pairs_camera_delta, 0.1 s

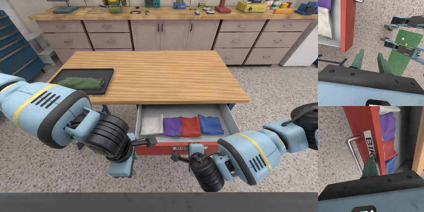R 141 203 560, 1 5 100, -1 -100 5, 0. L -88 202 421, 11 66 74, -1 75 -66, 39. Base. Head 0 49. Camera 1360, 0 -66 -75

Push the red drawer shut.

R: position x=+1 y=-20 z=+20 rotation rx=+1.5 ry=+0.4 rz=-0.1 | L: position x=+0 y=-1 z=+1 rotation rx=-0.1 ry=+0.0 rz=+0.0 | base forward=+0 left=+0 turn_left=+0.0
